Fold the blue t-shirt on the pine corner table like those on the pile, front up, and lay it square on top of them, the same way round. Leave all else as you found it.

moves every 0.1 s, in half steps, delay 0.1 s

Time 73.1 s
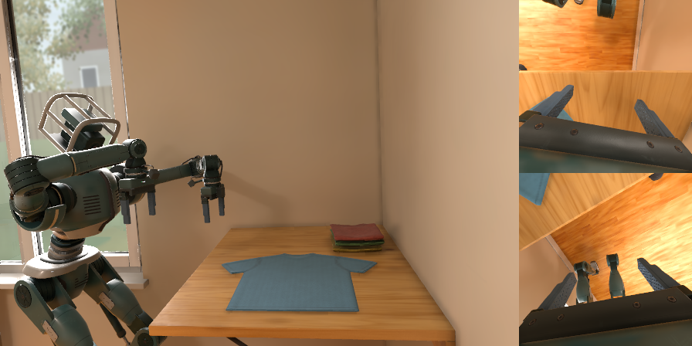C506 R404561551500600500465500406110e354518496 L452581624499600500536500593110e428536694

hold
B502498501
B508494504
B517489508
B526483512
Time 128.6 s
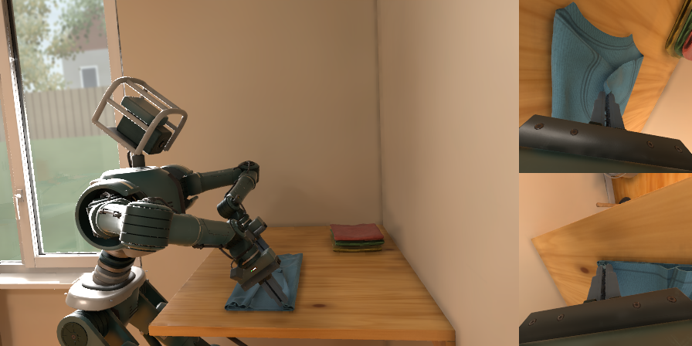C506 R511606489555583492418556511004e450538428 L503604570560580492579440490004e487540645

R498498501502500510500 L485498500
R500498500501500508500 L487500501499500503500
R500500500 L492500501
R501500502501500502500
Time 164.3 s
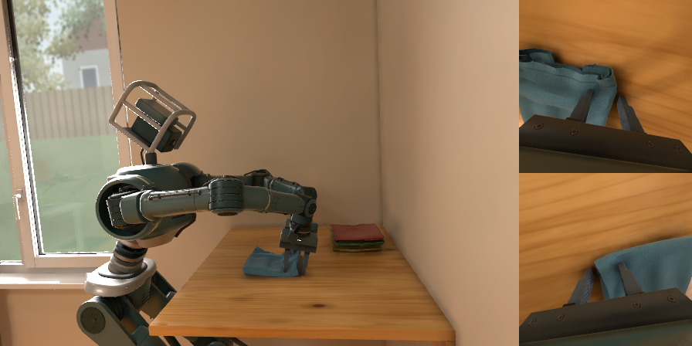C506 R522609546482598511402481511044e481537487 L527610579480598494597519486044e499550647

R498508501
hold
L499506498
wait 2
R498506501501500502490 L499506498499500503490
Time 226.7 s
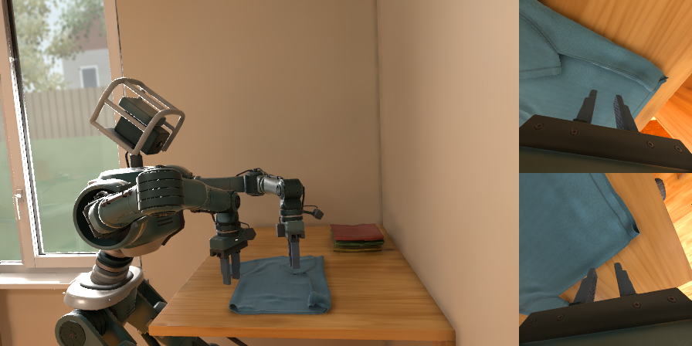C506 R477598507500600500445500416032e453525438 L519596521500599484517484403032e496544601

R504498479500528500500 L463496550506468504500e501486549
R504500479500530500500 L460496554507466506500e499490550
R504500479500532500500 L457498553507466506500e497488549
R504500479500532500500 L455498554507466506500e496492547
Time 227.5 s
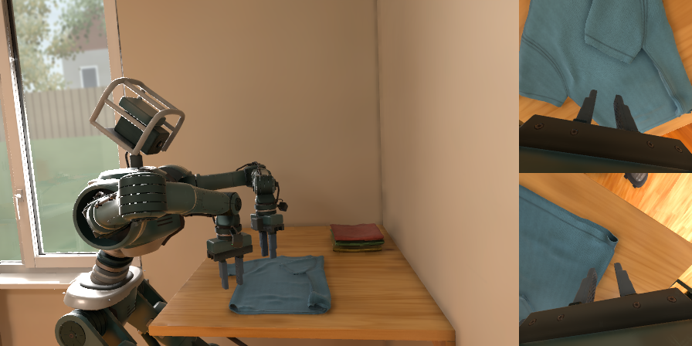C506 R479598499500600500415500447032e447526432 L502595542500600493561494421032e495540620

R504504483498532501500e491496495 L451508549503462503500
R505506485500532500500e488494492 L450510547503464503500
R505508485500532500500 L450512547503464501500
R505508485500530500500 L451514544503466501500
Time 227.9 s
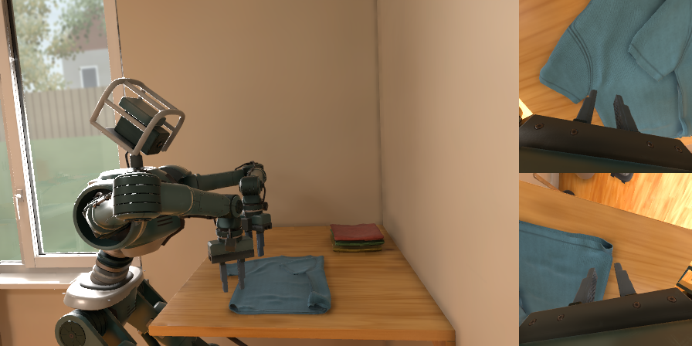C506 R480599495500600500404500472032e445525431 L490597554501600495582497443032e492540631

R503510486500528500500 L452518542503468501500
R503510488500528500500 L454518539503468503500
R502510490500526500500 L455518536503470503500e489500526
R502510490500524500500 L458520535503472501500
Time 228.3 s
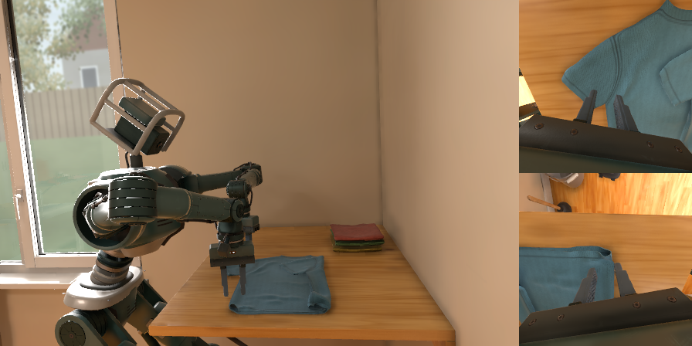C506 R480601492500600500401500490032e444527430 L481600561500600497592499461032e490541637

R502510490500524500500 L459520532503472501500
R503510492500522500500 L462518529503474501500
R502510495499520498500 L466516527503478501500
R502508495499518498500 L469516524503482501500
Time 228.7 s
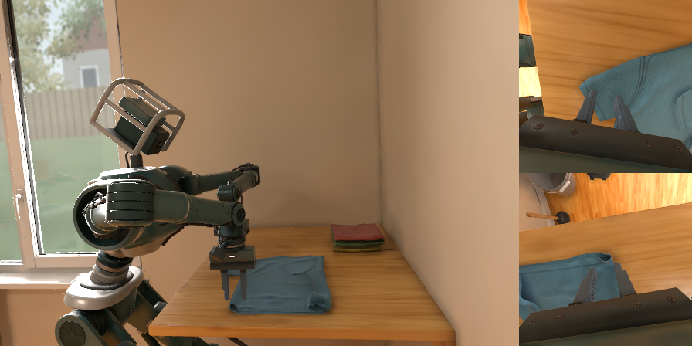C506 R481603491500600500400500507032e443528429 L473604568501600499598499480032e488542641

R500504496500510500500 L480510515501488502500
hold
hold
hold
hold
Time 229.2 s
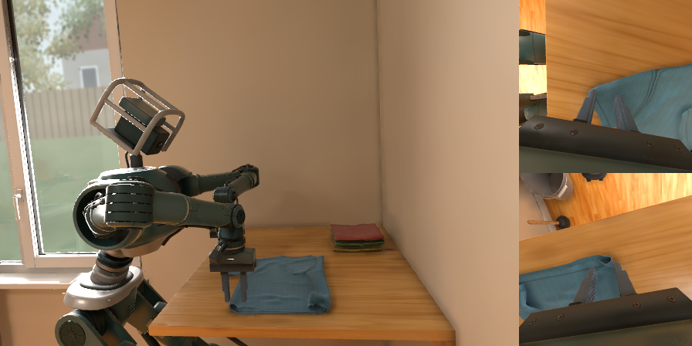C506 R481604490500600500401500513032e442528428 L469605570500600500599500487032e487544644

hold
R500504500 L498504496
R502510499 L498508494
R502512499 L498510494
R502512499498500501500 L498510494
R500510500 L498510496
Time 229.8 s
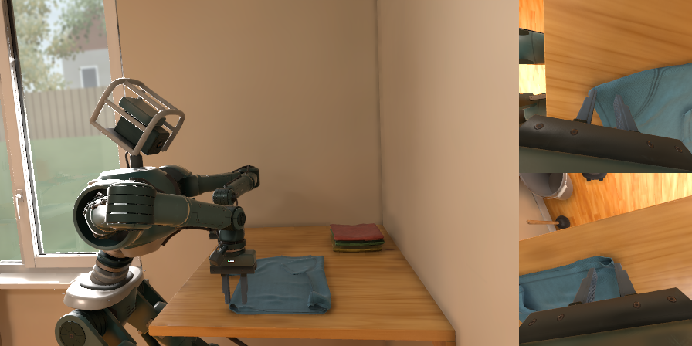C506 R481606490500600500401500513032e443529428 L469607570500600500599500487032e487544642

R500512500 L499510498
R500512500 L500510500
R500510500 L500510500
R500510500 L502510499
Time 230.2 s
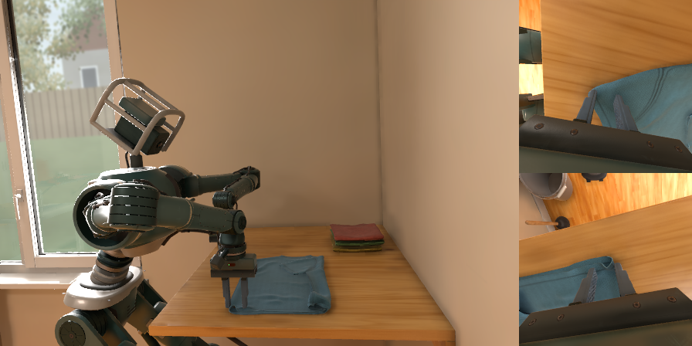C506 R481608490500600499401500513032e444530429 L469609569500600500599500487032e488546641

R500512500 L500510500
R500512500 L500512500
R500510500 L500512500
R500500500 L500500500
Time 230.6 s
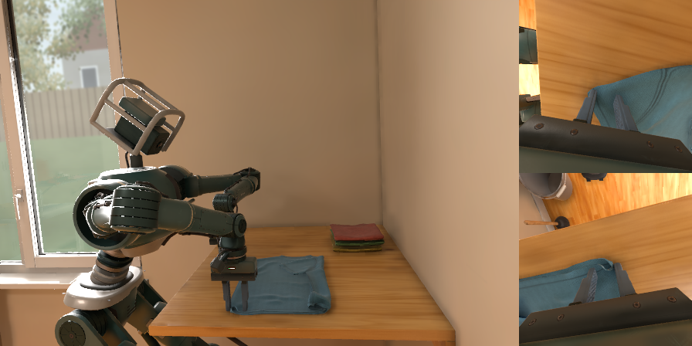C506 R481610490500600499401500513032e445531429 L469611569500600500599500487032e488547641

hold
hold
hold
hold
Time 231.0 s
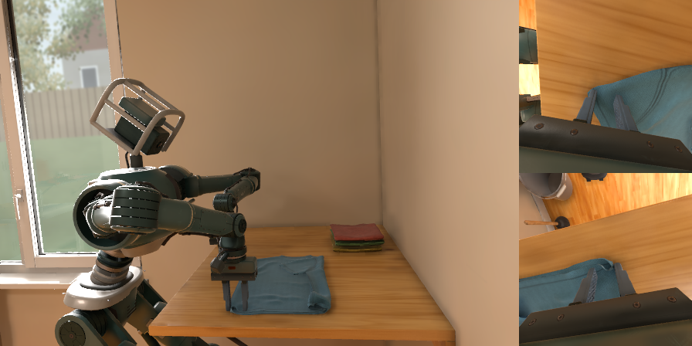C506 R481610490500600499401500513032e445531429 L469611569500600500599500487032e488547641

hold
hold
R500504500 L500502500
L500504500
R499504498
R499506498 L500504500
L500506500
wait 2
R500506500501502502490 L500506500502500499490
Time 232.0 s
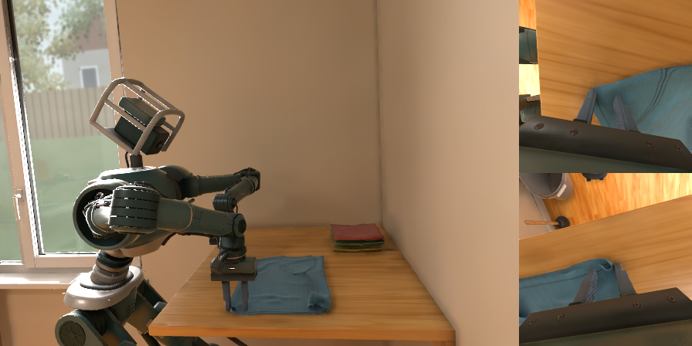C506 R481610490500600500401500513032e444531429 L469611569500600500599500487032e488547641

L500504500
hold
hold
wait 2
R497506499500500500490 L502506499500500500490
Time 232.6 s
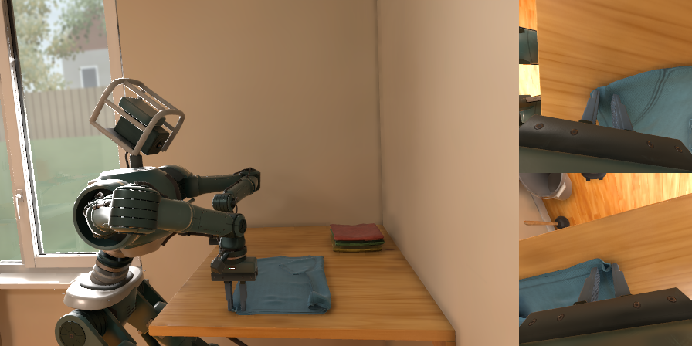C506 R482610490500600500401500514023e444531429 L469611569500600500599500487022e488547641

hold
hold
R500506500499498503497 L501504502
hold
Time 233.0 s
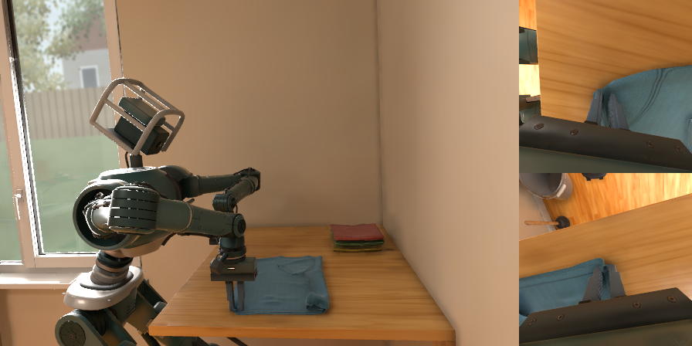C506 R481610490501600500401501514013e444531429 L469611569500600500599500487013e488547641

hold
hold
hold
R499506498500500500494 L500506500500500500494
R499506498500500500494 L500506500500500500494
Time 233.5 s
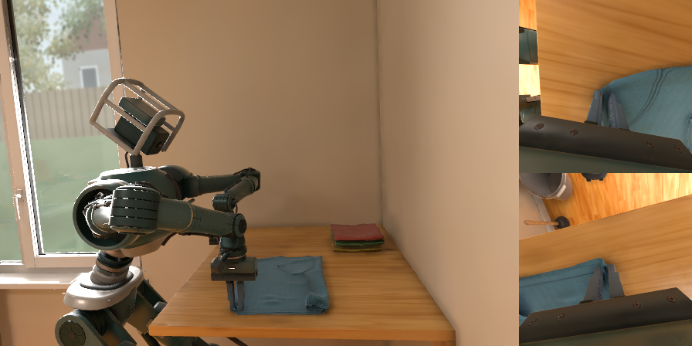C506 R481610490500600500401500513011e445531429 L469611569500600500599500487012e488547641

hold
R500506500 L503506501
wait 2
L503504501
hold
L503506501500498500495
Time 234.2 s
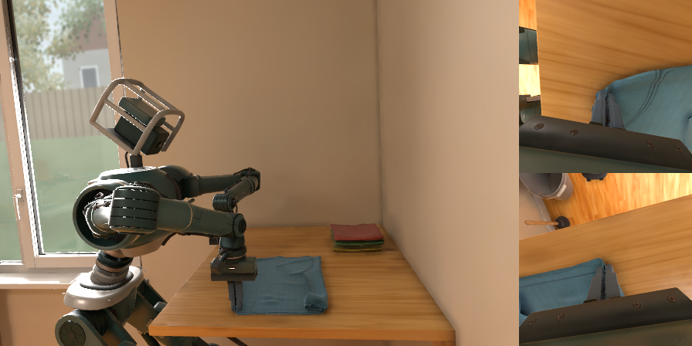C506 R481610490500600500401500513004e444531429 L469611569500600500599500486004e488547641

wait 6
L500504500
hold
L500506500
hold
R500504500
hold
R500506500
hold
hold
hold
hold
hold
L501504502
hold
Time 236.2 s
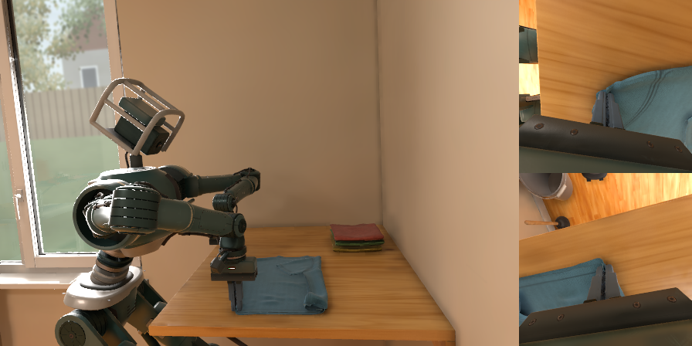C506 R481610490500600499401500513004e445531429 L469611569500600500599500487002e488547641

L500506500
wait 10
L500504500
hold
L500506500
hold
hold
hold
hold
hold
hold
hold
hold
hold
R499502498501500502500 L501498502
R499496498 L501492502501502502500
R500494500501500502500 L503486501
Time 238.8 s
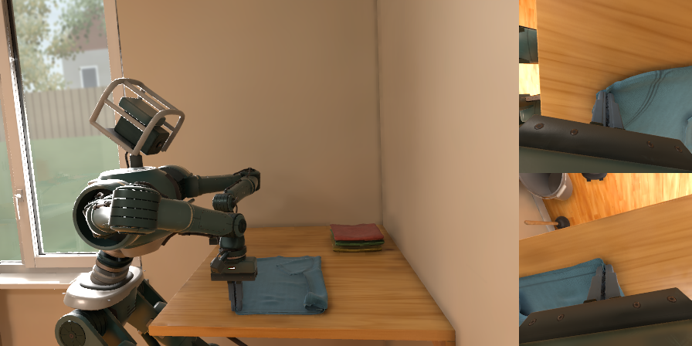C506 R481610490500600500401500513004e444531429 L469610569500600500599500487002e488547641

R501492502501500502500 L503480501
R503490501501500502500 L504476500501500502500
R504490498501500502500 L506474500
R504490498502500504500 L510472498501500502500
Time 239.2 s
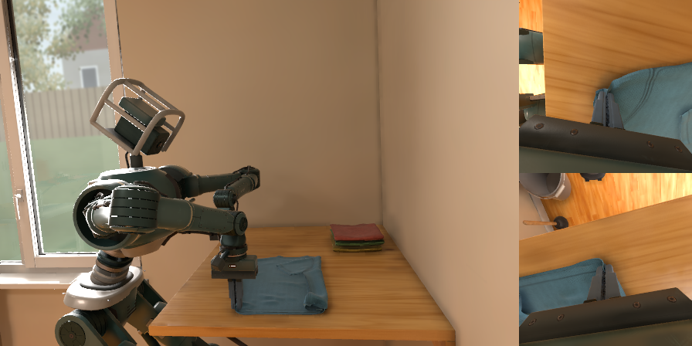C506 R481608490498600500401498513003e444531429 L469607569499600500599501486002e488545642

R504488500500500504500 L513472499500500504500
R506488500500500504500 L516470497500500504500
R508486499500500506500 L521466498502500504500
R510486498502500506500 L524466496502500504500
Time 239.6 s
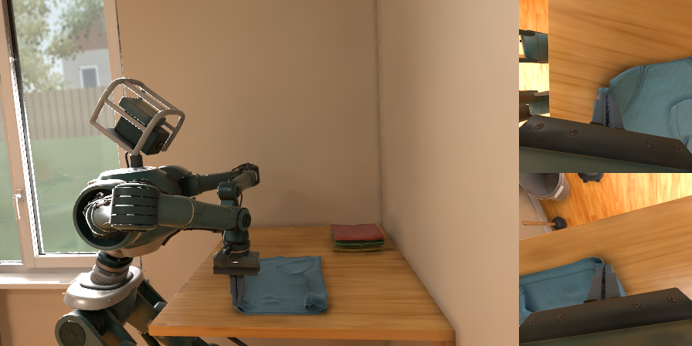C506 R483605490495600501401495513003e445530429 L473599569496600500599504486002e487541643

R513486499500500506500 L531466496500500506500
R514488498501500508500 L535466496500500506500
R516488497501500508500 L540466496500500506500
R518488497501500508500 L546468496502500506500
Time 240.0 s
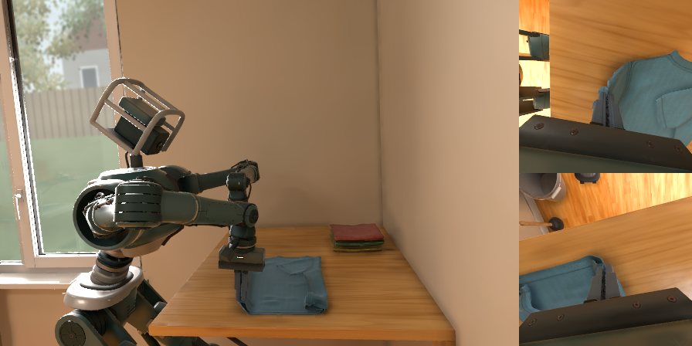C506 R485603489490600502401490513003e446529430 L478593568492600501599508486002e487539642

R519488499499500509500 L552470495502500506500
R521490498500500511500 L554476495500500506500
R523490497502500510500 L556478494500500506500e506490484
R523492497502500510500 L560482492501500508500e509490479
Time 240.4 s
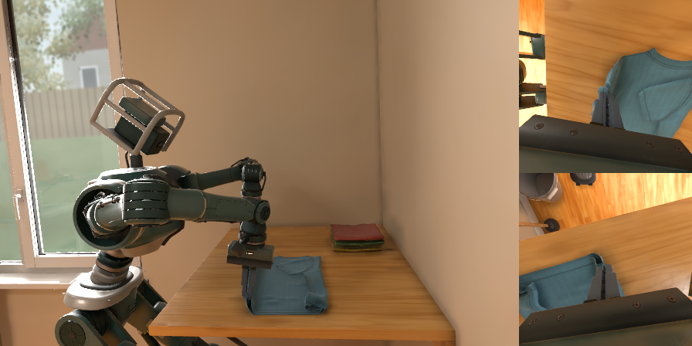C506 R489600489484599502402483513003e449529433 L489586567487599502598513486002e488537640

R524496496502500510500 L563486491501500508500
R525498498500500511500 L564494493501500508500
R525498498500500511500 L562498493501500508500
R523500497500500511500 L560504494501500508500
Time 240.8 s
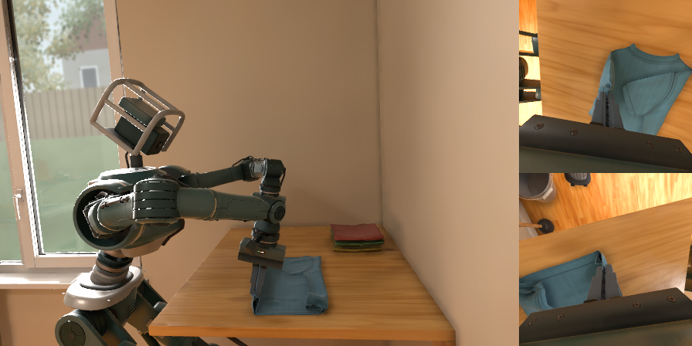C506 R494599488476597503404476513003e454529436 L502583565481598503597519487002e490536635

R523504497502500510500 L559510495501500508500
R523506497502500510500 L556516494501500508500
R519506499501500513500 L552518495503500507500
R516508497500500511500 L548520495502500506500
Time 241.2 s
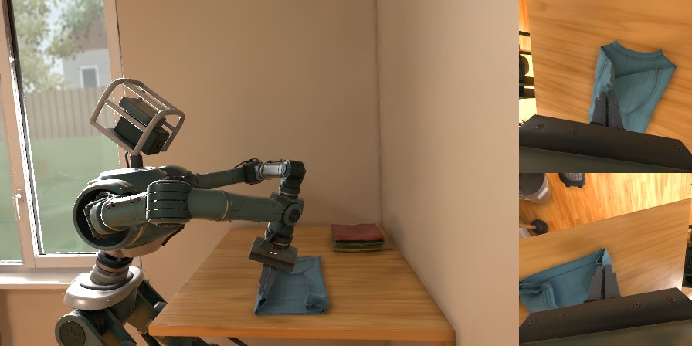C506 R500599488467594505406467512003e460531442 L516586564473596504595527487002e494539626

R514510498502500510500 L543524495500498506500
R514512498502500510500 L537528495501498508500e507506465
R513510499502500510500 L533530495501500508500e505506465
R510512498500500511500 L527528497500500506500e505514470
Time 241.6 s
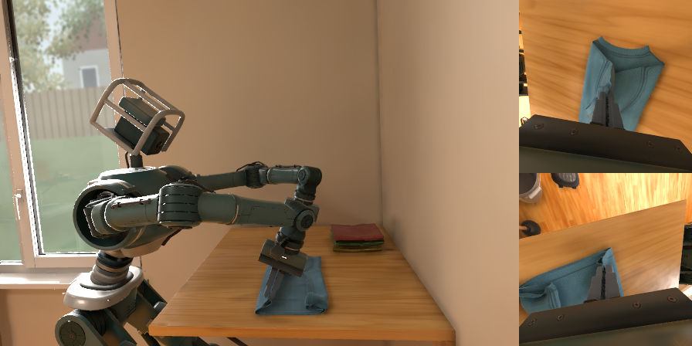C506 R503601488461592506409460512003e463534445 L524590563468595504594532488002e495540620

R508512499499500509500e517506521 L522530500500500506500
R508512499501500508500 L519530499500500506500
R506510500501500508500 L514528498502500506500
R504512498501500508500 L510528498502500506500
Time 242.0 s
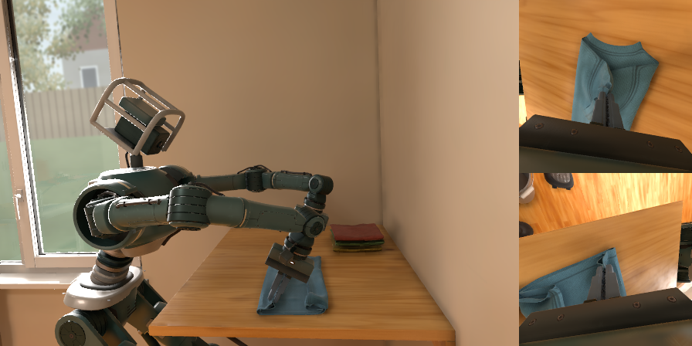C506 R505603487454589506412454512003e466535449 L529596562464593505592537488002e496543613

R503510501500500506500 L508524499500500506500
R500508500500500506500 L504522500
R500508500500500506500 L503520501502500504500
R502506499 L502516499
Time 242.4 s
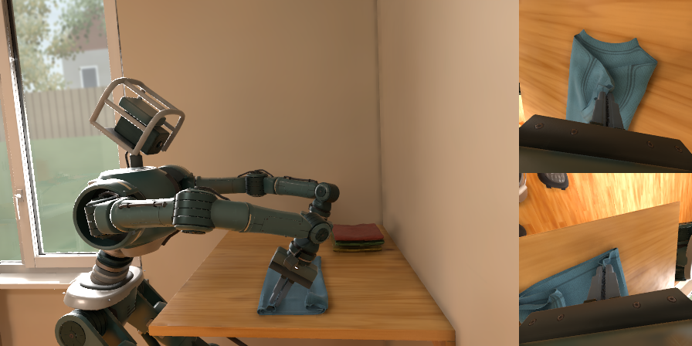C506 R505605487449586507415449511003e468538451 L531602562460591505591540488002e496547608

R502506499499500503500 L502514499501500502500
L500508500499500503500
R500502500501500502500
L500500500
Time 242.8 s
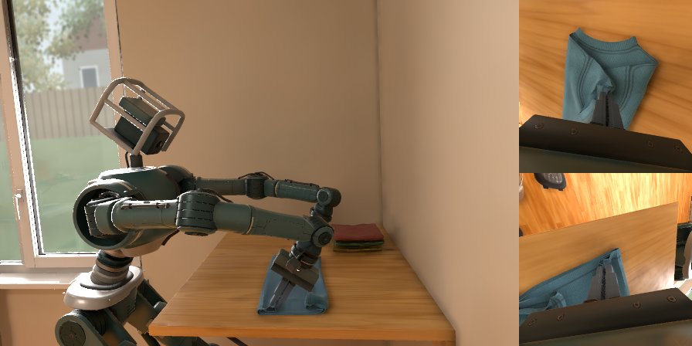C506 R506607487447585507416447511003e469539452 L531605562458591506590542488002e496549607

hold
hold
R500500500499500498500 L504500500501500497500
R498498501498500496500 L508498499500500496500
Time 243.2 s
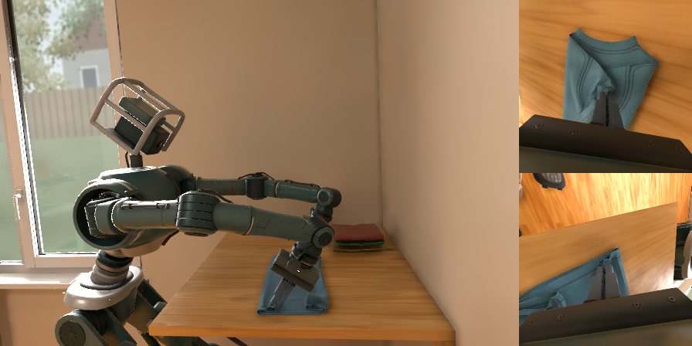C506 R505607487447585507416447511003e469539452 L531605562458591506590542488002e496549606

R498498501500500496500 L513498499500500494500
R500498500500500494500 L517498499500500494500
R500500500500500494500 L517498499500500494500
R500500500500500494500 L517498499499500492500
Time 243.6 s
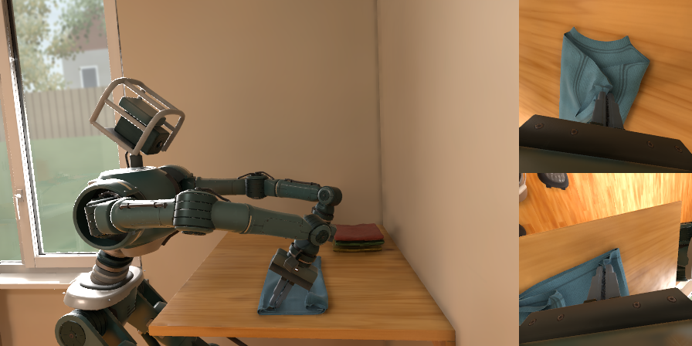C506 R505606487451587507414451511003e468538450 L534604562463593505592538488002e496548605

R500498500 L515498500499500492500
R500498500498500496500 L513498501
L506500500499500498500
L502500499
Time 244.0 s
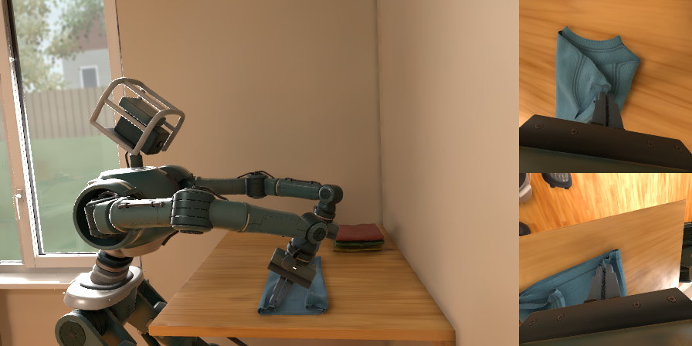C506 R505606487453588506412453512003e467537450 L537604561466594505593534488002e496548605

hold
hold
hold
R500500500500500500517 L500500500500500500518
hold
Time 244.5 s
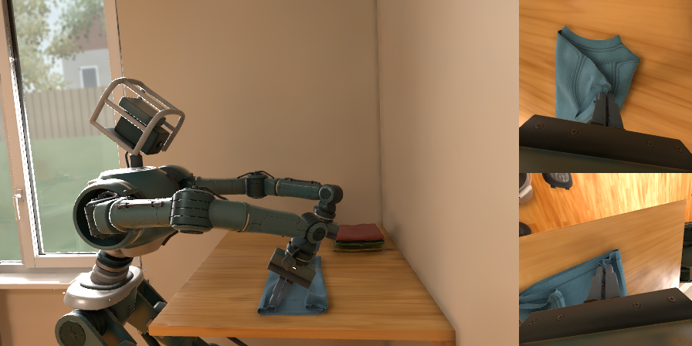C506 R505606487453588506412453512003e467537450 L537604562466594505593534488002e496548605

hold
hold
hold
hold
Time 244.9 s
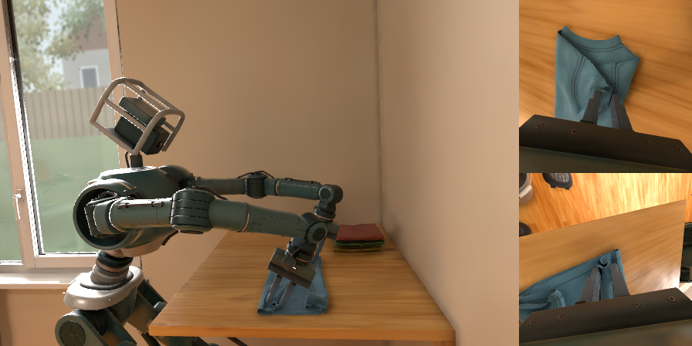C506 R505606487453588506412453512020e467537450 L537604562466594505593534488020e496548605

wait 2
R502500499500500494500 L502500499500500496500
R506500500499500487500 L506502500498500490500
R508500499497500484500 L509502501497500488500
R511500500497498484500 L513502499499500487500
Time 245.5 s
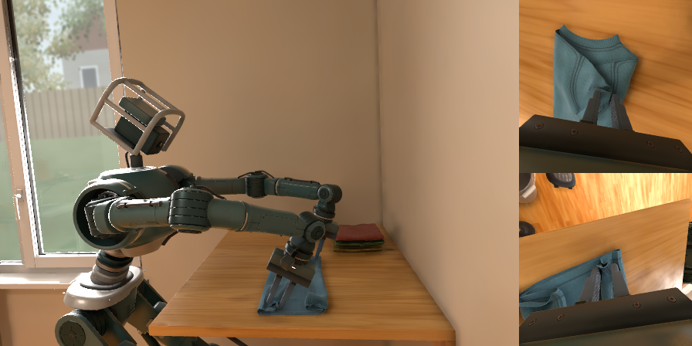C506 R506606487459591506410458512020e465536448 L538604561470595504595530487020e496547608

R514502498499500481500 L514502498498500486500
R518502497498500479500 L516502497498500486500
R520500496498500479500 L519500499497500484500
R523500497498500479500 L523500497497500484500
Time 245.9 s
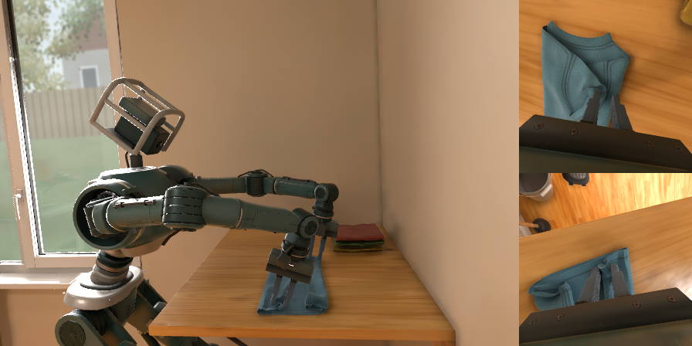C506 R509606487472596504405472512020e463534445 L541605561480598503597520487020e496546611

R529500497498500479500 L527498497497500484500
R533500497498500479500 L529498497498500486500
R531500496498500479500 L524496496498500486500
R524496496497500482500e496498495 L518492497499500487500e500486504
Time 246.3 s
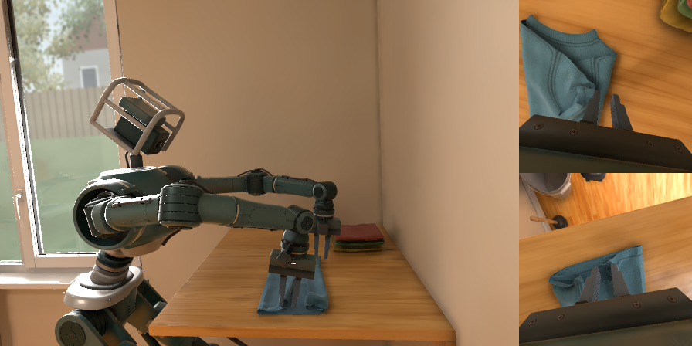C506 R514606486485599502402485513020e462533444 L546604561490600501599510487020e496546611

R518482497497500484500e491482495 L511478500499500492500
R511466500499500487500e490474496 L506466500500500494500
R506452500498500490500e487472495 L504458500500500494500
R504450500500500494500e487474495 L504460498500500494500
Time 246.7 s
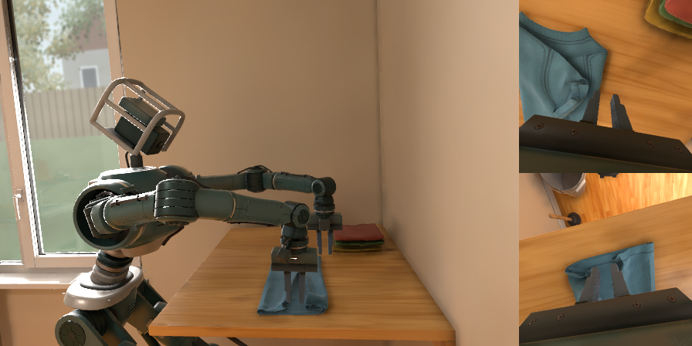C506 R519602486498600501401497513020e460529443 L549599560498600501599502487020e496541613

R502466499500500496500e492482497 L502474499
Re497496497
hold
hold
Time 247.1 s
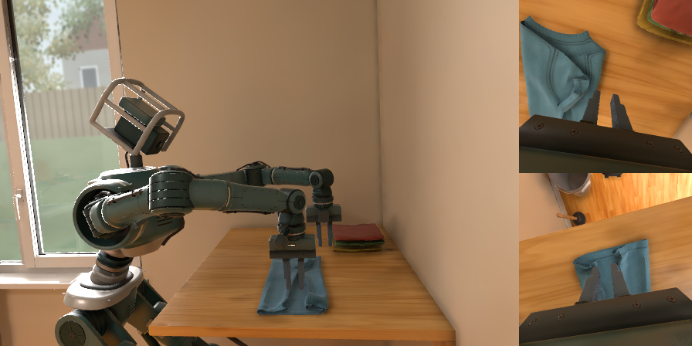C506 R519596486501600500401500513020e459527442 L549595560500600500599500487020e496540613

L492500501
L482500503
L476500506
L474500506
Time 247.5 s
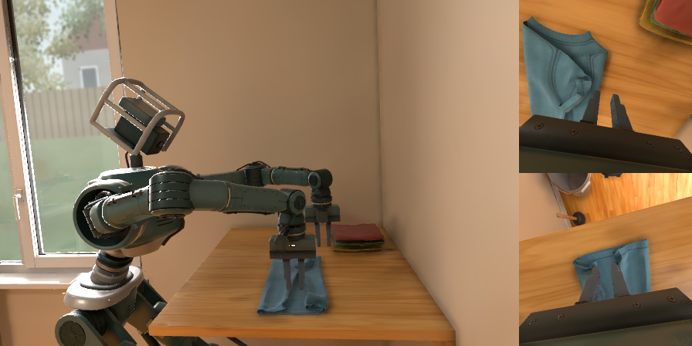C506 R519596486500600500401500513020e459527442 L547595560500600500599500487020e496540615

L471502508
L469504509
L466506508499500503500
L464506508
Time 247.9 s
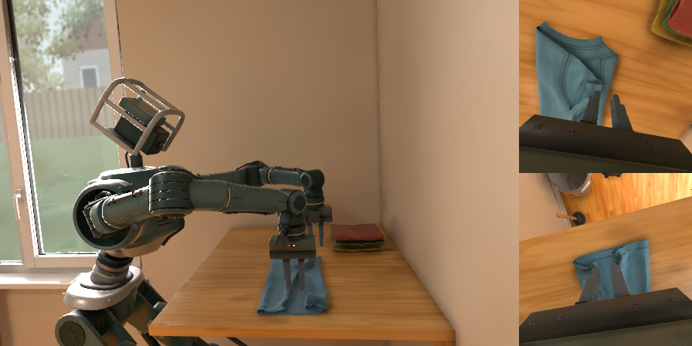C506 R519596486500600500401500513020e459527442 L541595562501600500599499487020e495540621

L463506509
L461506510
L461508510
L461512510e492500527
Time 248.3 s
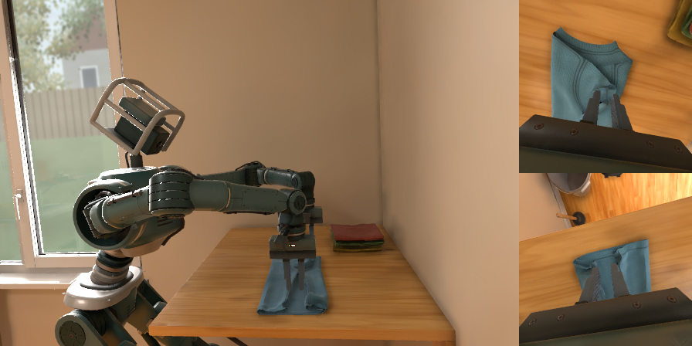C506 R519596486500600500401500513020e459527442 L533596564500600500599500487020e493540628

L461516510e490498528
L461520510
L465522510
L471526508
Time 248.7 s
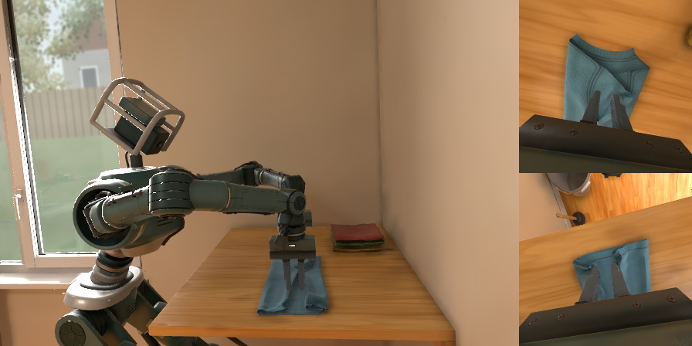C506 R519596486500600500401500513020e459527442 L525600566500600500599500487020e491541633

L478532505
L486536502
L487530501
L486518502
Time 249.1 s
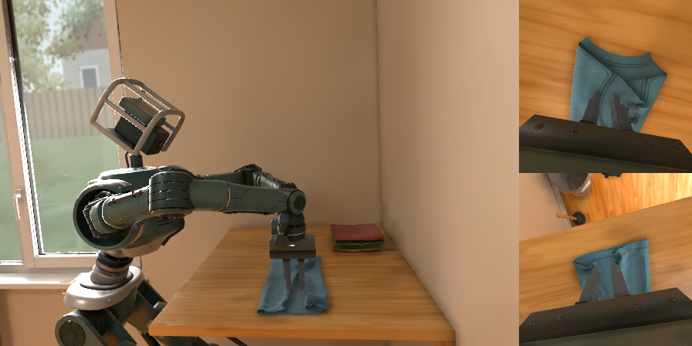C506 R519596486500600500401500513020e459527442 L520606567499600500599501487020e490544636

L480508504
L476504504
L475502502
L477500503
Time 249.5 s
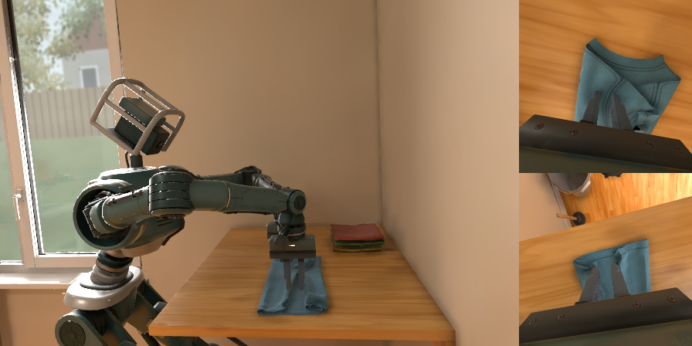C506 R519596486500600500401500513020e459527442 L515609568499600500599501487020e489545638

L484500503
hold
hold
hold
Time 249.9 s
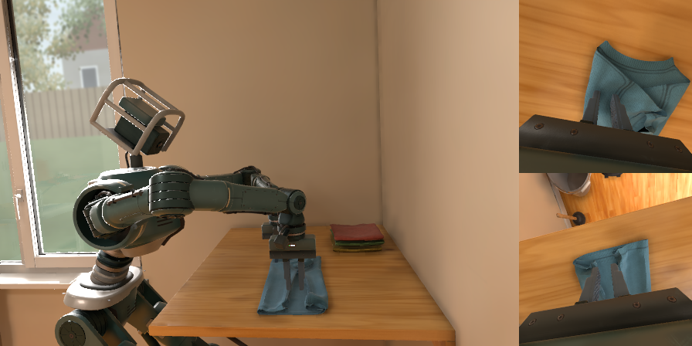C506 R519596486500600500401500513020e459527442 L513609568499600500599501487020e489545639

L497500499
L494500500
L490500502
L486500504499500498500
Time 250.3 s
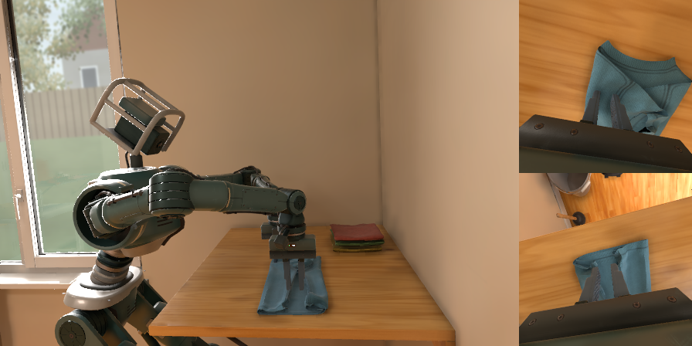C506 R519596486500600500401500513020e459527442 L511609569499600500599501487020e489545640

L486500502
L486502502
L487502501e498492505
L489500500
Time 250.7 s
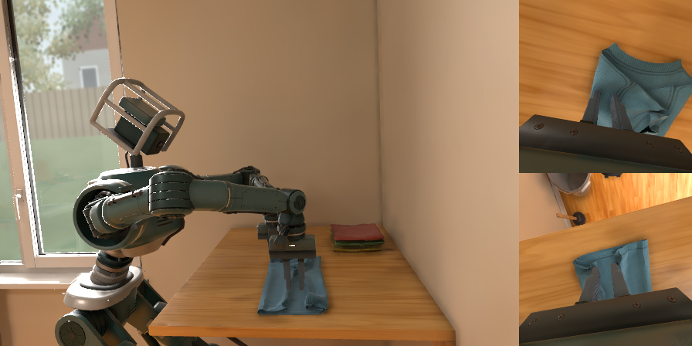C506 R519596486500600500401500513020e459527442 L508609569500600500599500487020e488545641

hold
L498502501
hold
hold
hold
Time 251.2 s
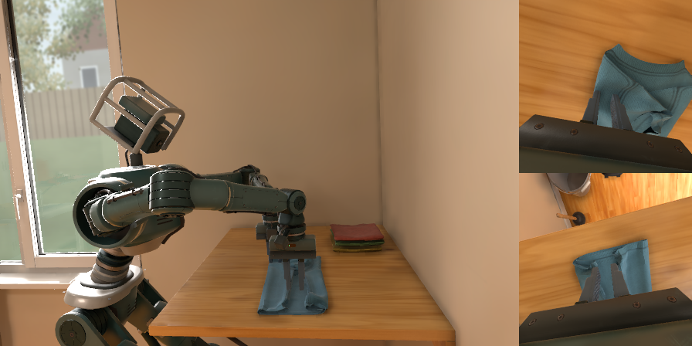C506 R519596486500600500401500513020e459526442 L508609569500600500599500487020e488544641

R512500508 L499486498
R522500517 L497472499
R528502521498500501500 L498462501
R528504521 L498462501
